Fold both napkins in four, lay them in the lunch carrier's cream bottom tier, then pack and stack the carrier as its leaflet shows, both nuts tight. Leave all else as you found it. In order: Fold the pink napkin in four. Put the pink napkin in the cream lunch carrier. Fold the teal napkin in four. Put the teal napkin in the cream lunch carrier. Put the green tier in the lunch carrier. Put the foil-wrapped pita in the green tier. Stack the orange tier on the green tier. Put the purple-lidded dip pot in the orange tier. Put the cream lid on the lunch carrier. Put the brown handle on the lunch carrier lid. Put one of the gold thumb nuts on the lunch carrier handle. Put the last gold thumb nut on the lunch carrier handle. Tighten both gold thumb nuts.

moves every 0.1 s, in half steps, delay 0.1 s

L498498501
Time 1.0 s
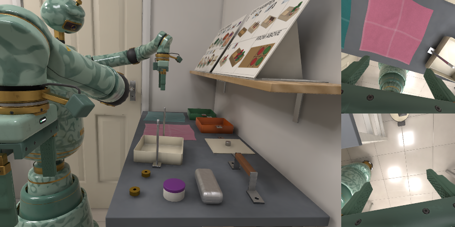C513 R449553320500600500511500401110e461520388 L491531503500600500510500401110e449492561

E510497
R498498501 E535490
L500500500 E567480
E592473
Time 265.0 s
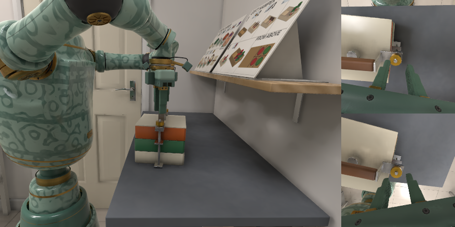C513 R492538410501600500538500407032e464475343 L496539465500600500521500598032e473498534

R471468413500500502500 L465466585502500502500
R475476423 L469474575
R484484445 L478482553
R491492470 L489490530
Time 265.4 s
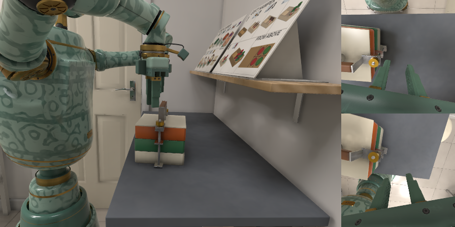C513 R487531394501600501538501407032e452476329 L490532481500600500521500598032e466493548

R496496488 L496496512
hold
hold
hold
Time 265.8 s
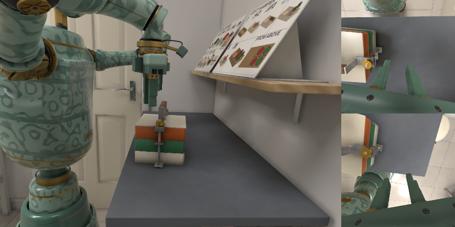C513 R486530390500600501538501407032e449476327 L488531485499600500521500598032e463492552

hold
hold
hold
hold
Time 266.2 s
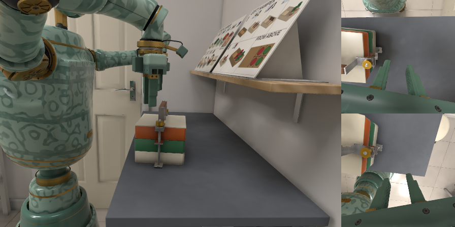C513 R486530390500600501538500407032e449476327 L488531485499600500521500598032e464492552

hold
hold
hold
hold
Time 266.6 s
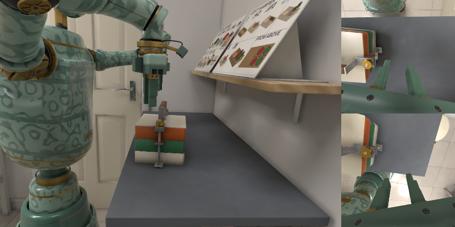C513 R486530390500600501538500407032e449476327 L488531485499600500521500598032e464492552

done
